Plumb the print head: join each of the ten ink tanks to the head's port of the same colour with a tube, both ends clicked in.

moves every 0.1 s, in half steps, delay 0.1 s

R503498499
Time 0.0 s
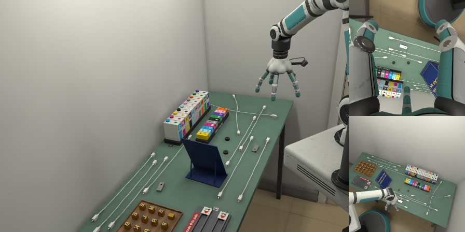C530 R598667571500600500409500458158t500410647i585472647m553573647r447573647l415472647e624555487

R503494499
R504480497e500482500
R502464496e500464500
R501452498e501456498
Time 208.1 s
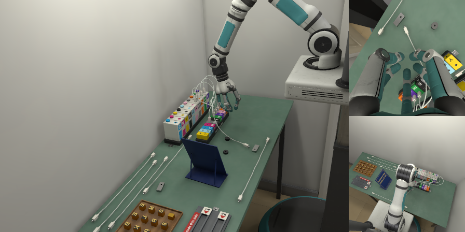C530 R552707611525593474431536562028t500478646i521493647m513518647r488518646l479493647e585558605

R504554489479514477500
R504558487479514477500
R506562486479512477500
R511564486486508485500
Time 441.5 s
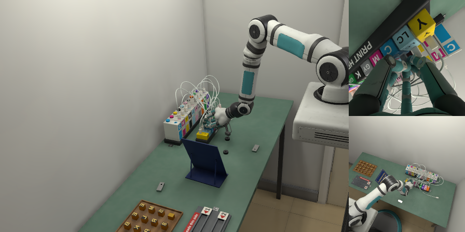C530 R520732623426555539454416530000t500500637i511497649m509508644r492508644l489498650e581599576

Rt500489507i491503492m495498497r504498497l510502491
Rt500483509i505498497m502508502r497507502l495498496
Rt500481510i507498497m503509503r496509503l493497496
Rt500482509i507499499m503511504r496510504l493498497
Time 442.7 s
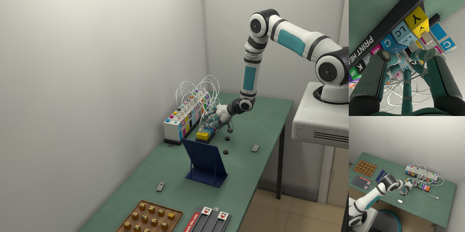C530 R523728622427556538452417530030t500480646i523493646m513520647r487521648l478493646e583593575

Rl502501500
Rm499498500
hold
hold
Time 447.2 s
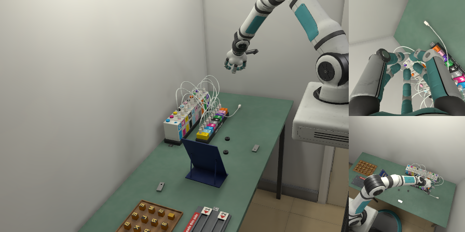C530 R565676669495578562429541443028t500478647i521493647m513518647r487518647l479493647e600558561

R506572508497486470500
R508572507498486472500
R509574509498484472500
R510578511498484472500
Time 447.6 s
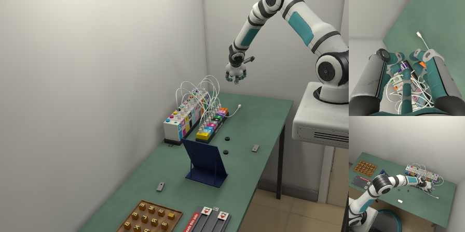C530 R567693671506580560446553435028t500478647i521493647m513518647r487518647l479493647e595570569

R508582512498484472500
R509586514498484472500
R510586515499486474500
R510576515500492482500
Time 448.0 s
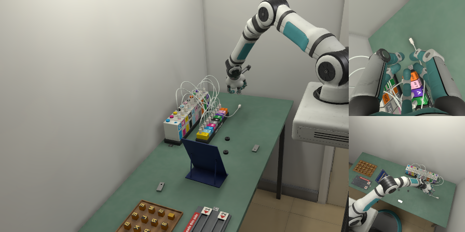C530 R569711675516579559468561428028t500478647i521493647m513518647r487518647l479493647e590586576

R507560514501496493500
R505532506
hold
hold
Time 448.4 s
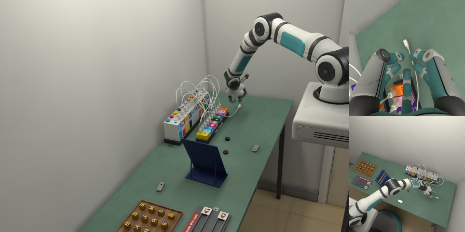C530 R570725678520578560476563426028t500478647i521493647m513518647r487518647l479493647e588600580

hold
hold
R500498500
R504508509
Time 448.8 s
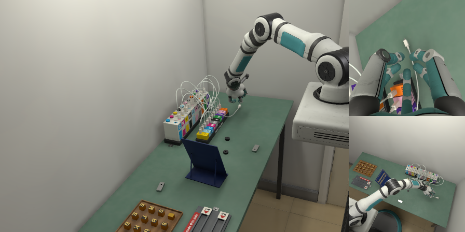C530 R570725678520577560476563426028t500478647i521493647m513518647r487518647l479493647e588600580

R510524524
R512536534500498500500
R512540539
R512540539502498499500
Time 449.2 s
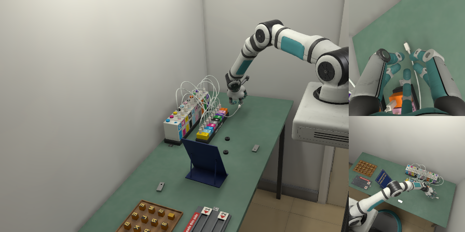C530 R572731684520578560476563426028t500478647i521493647m513518647r487518647l479493647e590607582

R514540538
R514540538501498502500
R512538539501496502500
R510540531
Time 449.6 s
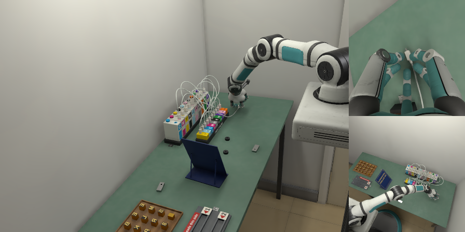C530 R575741693519578560477563426028t500478647i521493647m513518647r487518647l479493647e593623584

R507544514
R503540505
R502534499
R503534496m501507503r497506503
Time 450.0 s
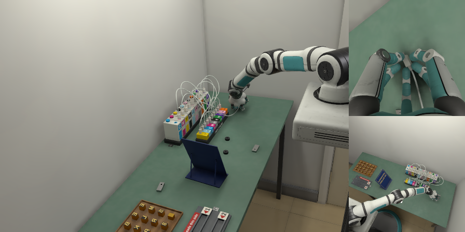C530 R575748697518577561478564426019t500478647i521493647m512510643r490511643l479493647e595639583

R505530496m502511505r496511505
Rt500504500i497501500m499508505r499507505l503501500
R505528497t500505500i495501500m498506505r500506505l505501500
Rt500506500m497506504r500506505
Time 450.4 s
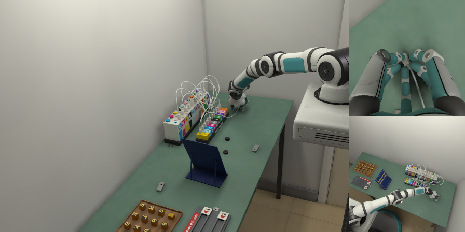C530 R575749696518578561478563426014t500480647i520494647m512506642r490507642l480494647e595642582

Rt500502500i495502500m500511505r497511505l505501500
Rt500501499i494503499m501512504l505502499
Ri494503499l506502499
Ri493503499r497511505l506502499
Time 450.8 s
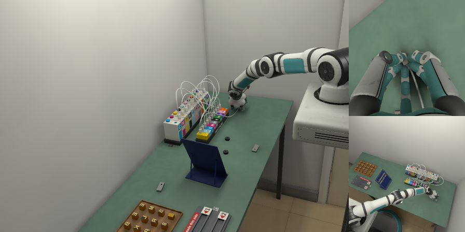C530 R575749697518577561478563426011t500482647i516494648m510504642r491505642l484494647e595642582

Ri493503499
Ri492504499l506503499
Ri494504498l507504499
Ri497503498
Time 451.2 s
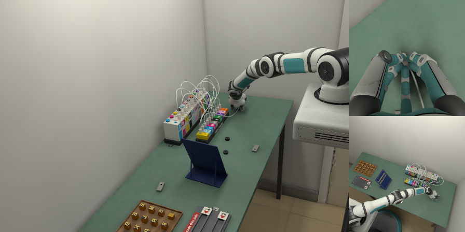C530 R575749697518577561478563426011t500482647i513494649m510505642r491506642l487494648e595642582

Rt500506497i488506493m497504501r502504501l509504494
Rt500511495i481508488m492498498r506498498l516507489
Rt500514492i475510483m489494493r509493493l522509483
R507518497r509493494l521509485
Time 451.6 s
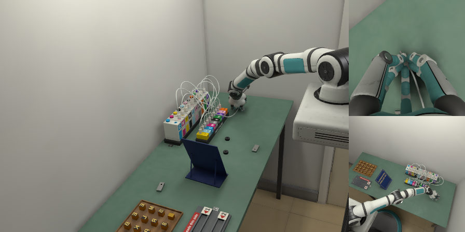C530 R575749697518577561478563426009t500484646i512494649m510505642r491505642l488494648e595642582

R507506497l521509485
R506484495t500511494
R505458496
R502434499
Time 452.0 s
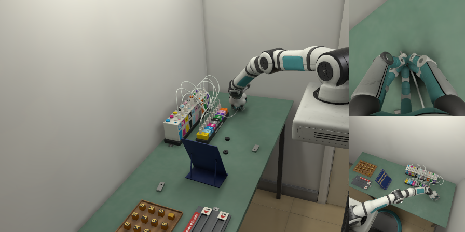C530 R576747697518578560478563426006t500490643i512496648m509507642r491507643l488496648e595638583

R503428496
R502446495
R500474496
hold
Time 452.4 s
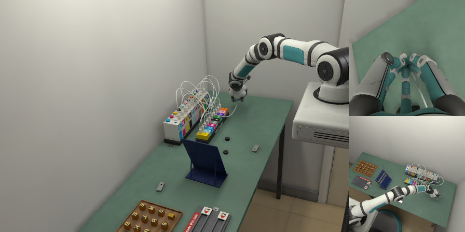C530 R576735697518577561478564426005t500491642i512496648m509507643r491507643l488496648e594622585

hold
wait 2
R500498496
R498498496
hold
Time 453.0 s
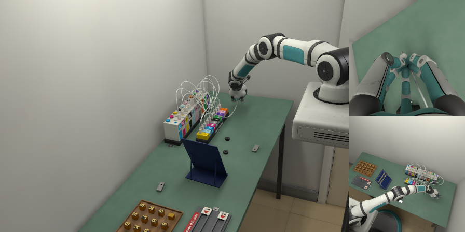C530 R576735696518577561478563426005t500491642i512496648m509507643r491507643l488496648e594622585

hold
hold
R500468496501502502500
R500440496500504504500
R500426496500510513500
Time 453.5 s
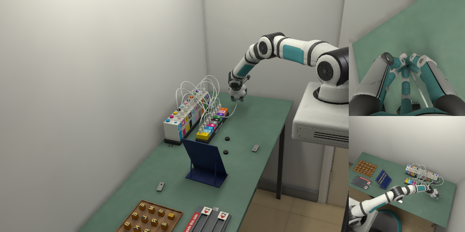C530 R576733696518577561477563426005t500491642i512496648m509507643r491507643l488496648e594619585

R502430495500518522500
R500430496501522526500
R502434495501522526500
R502436495501520526500
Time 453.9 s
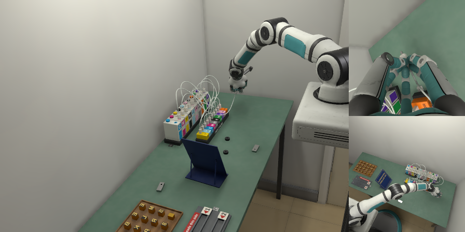C530 R575717696514579559460559430005t500491642i512496648m509507643r491507643l488496648e596604584

R502438495501522526500
R500440496502522528500
R499442494502520528500
R497442490501520526500
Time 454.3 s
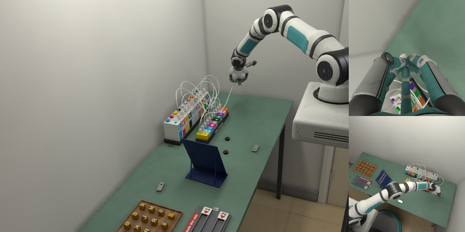C530 R575704695507580559437550440005t500491642i512496648m509507643r491507643l488496648e599592582

R497444488501522526500
R495446485500522527500
R492448479500520527500
R488450470500520527500
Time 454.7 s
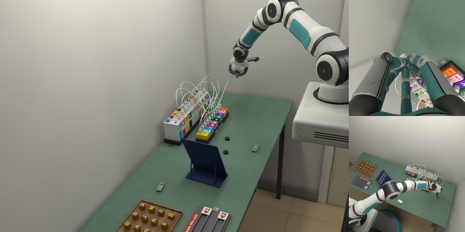C530 R574692693500581559420535452005t500491642i512496648m509507643r491507643l488496648e601581578

R484452463498518528500
R480456454498518528500
R476462445495518527500
R466470430493516528500
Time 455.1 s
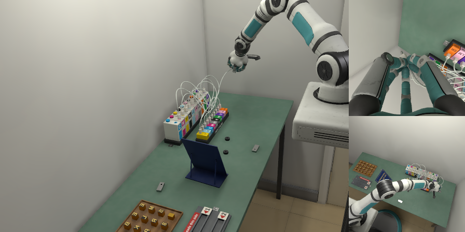C530 R570682686492580559408517465005t500491642i512496648m509507643r491507643l488496648e603570572

R457478416493512526500
R455486411494504521500
R452494410498498519500
R444500407501494520500
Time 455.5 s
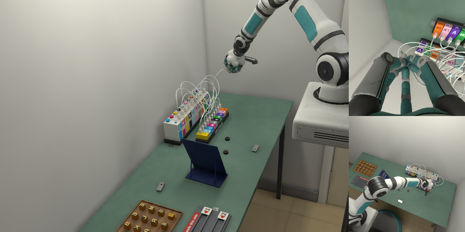C530 R561677669482580557404497473005t500491642i512496648m509507643r491507643l488496648e602559563

R439502407503492521500
R435502412502492521500
R429502414499496521500
R425500419496502524500
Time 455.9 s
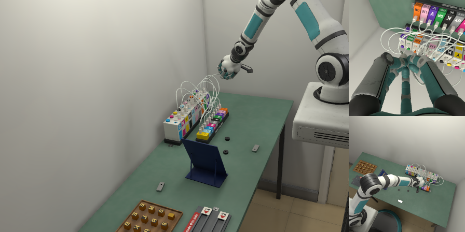C530 R547677650467576556407483468005t500491642i512496648m509507643r491507643l488496648e600553555

R424500426493508526500
R429500437491514527500
R436498446489516528500
R442498455487518528500
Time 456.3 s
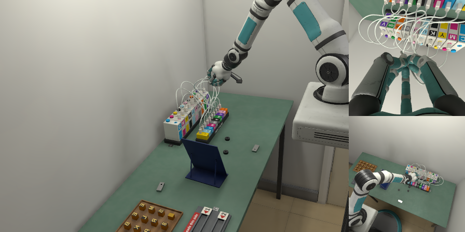C530 R530677634456571556410464475005t500491642i512496648m509507643r491507643l488496648e594551549

R444498458487520528500
R442502459486520527500
R441504457488520526500
R440506458488520526500
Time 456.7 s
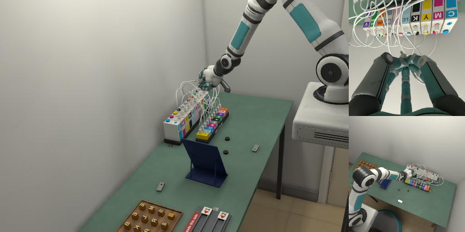C530 R518677625451567556416446491005t500491642i512496648m509507643r491507643l488496648e588552546

R439508456486520527500
R439514456486522527500
R439524456485522525500
R440538458485522523500
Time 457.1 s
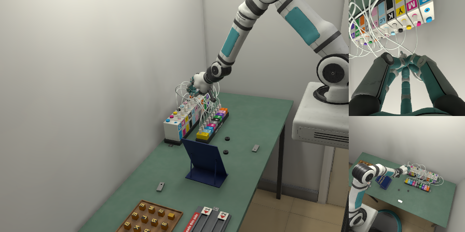C530 R503680615447562558431429512005t500491642i512496648m509507643r491507643l488496648e580556542

R444552463485524520500
R456566473485524520500
R464576484487526520500
R465576501489528519500
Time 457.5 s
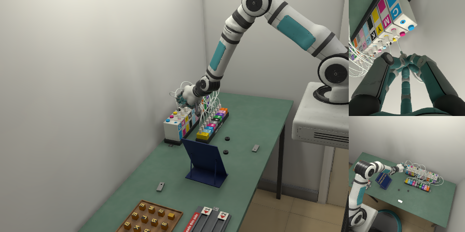C530 R490691607448560561447422533005t500491642i512496648m509507643r491507643l488496648e567566541

R465572515491526518500
R470556526494514512500
R477538527
R491516518501500502500
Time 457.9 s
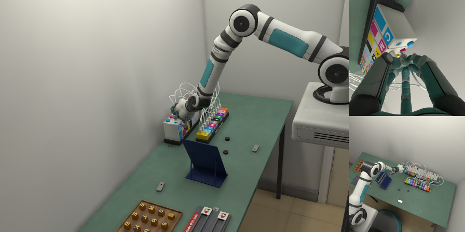C530 R482707610452559566464419546005t500491642i512496648m509507643r491507643l488496648e557583543

hold
hold
R502498499
hold
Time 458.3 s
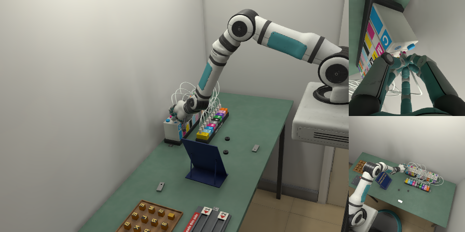C530 R480710612452558566464418546005t500491642i512496648m509507643r491507643l488496648e556586544

R503500501
R504506500501500502500
R507512501504500503500
R506514499
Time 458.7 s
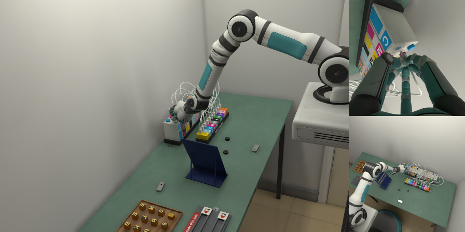C530 R480710612452557566465418545005t500491642i512496648m509507643r491507643l488496648e556587544

R504514500503500501500
R504514498504500503500
R505516497
R505514497
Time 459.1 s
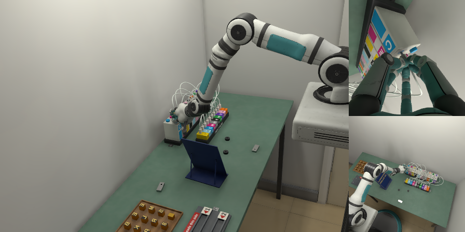C530 R481713612451555568466417543005t500492641i512497648m508508643r491508643l488497648e555590544

hold
hold
R506518499500500500500t500509494i469509476m486484486r514484485l529507477
R507526497503500501500t500511493i466509473m485481483r516481482l532508474
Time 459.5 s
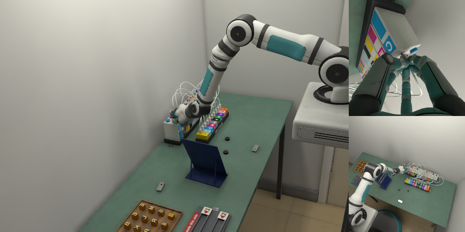C530 R481713612451554568467416542005t500493641i512498648m508509643r491509643l488498648e555590544

R509530496503500501500i466509472m484481483
R511534495500500500500m484480482l533507474
R511530495500500500500r517480481
R511534495
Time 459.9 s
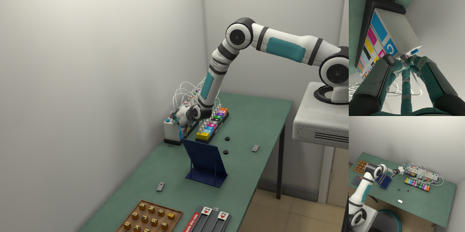C530 R481715611449549570469413539003t500497639i511499648m508510643r491509644l488499647e554594544

hold
R511532495496500495500r517479481
Ri466508472
hold
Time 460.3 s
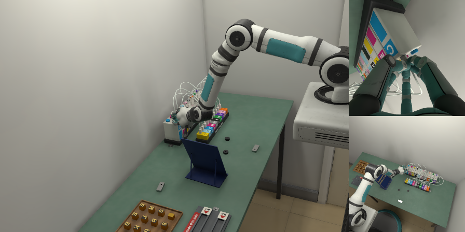C530 R481715611448547572471412537002t500499638i511500648m508510643r491510644l488499647e553595544

R511530495492500493500
R506520499486500489500
R502508504482500486500
R497498508486500489500
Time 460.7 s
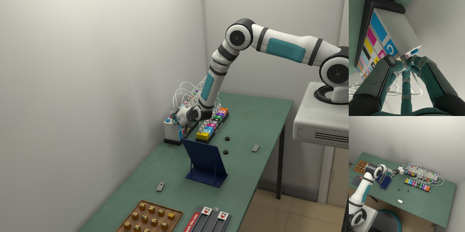C530 R481715611449550570469413539002t500499638i511499648m508510643r491510644l488499647e554594544

R494490510i466508473
R495490509t500501500i475506481m488486489r513486488l525506482
Rt500491505i492501492m497497498r505498497l508501493
Rt500484508i505497498m503506503r498506503l495497499
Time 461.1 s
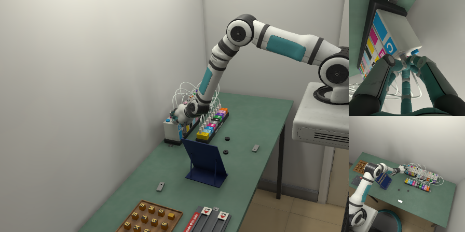C530 R481714612452557567465418545001t500497638i511498648m508508643r491508643l488497647e555590545

Rt500483509i507497499m504508504r497508504l494497499
Rt500483508i507498499m504509504r497510504l494498499
R501494502t500489505i504499501m503508503r498509504l497499500
R507488492m501502500r499504501
